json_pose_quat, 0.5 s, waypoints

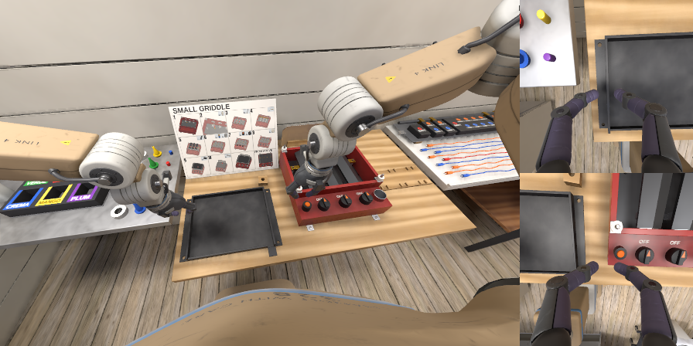R 355 -185 1006, 12 0 -99, 0 -100 0, 23, tips 0 -20 146, 0 19 147. L 386 198 944, 25 0 -97, 1 -100 0, 22, tips 0 20 146, 0 -19 147. Base. Camera 94 -12 1456, 63 -10 -77, -15 -99 0
{"right": {"position": [0.355, -0.185, 1.006], "rotation": [0.001, 0.998, 0.000, 0.059], "gripper": 0.023, "thumb": [0.000, -0.020, 0.146], "index": [0.000, 0.019, 0.147]}, "left": {"position": [0.386, 0.198, 0.944], "rotation": [0.000, 0.992, 0.004, 0.127], "gripper": 0.022, "thumb": [0.000, 0.020, 0.146], "index": [0.000, -0.019, 0.147]}, "base": [0.000, 0.000, 0.000]}

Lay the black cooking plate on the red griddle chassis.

{"right": {"position": [0.385, -0.091, 0.962], "rotation": [0.001, 0.992, 0.001, 0.128]}, "left": {"position": [0.384, 0.196, 0.896], "rotation": [0.001, 0.992, 0.004, 0.129], "gripper": 0.023, "thumb": [0.000, 0.020, 0.147]}}
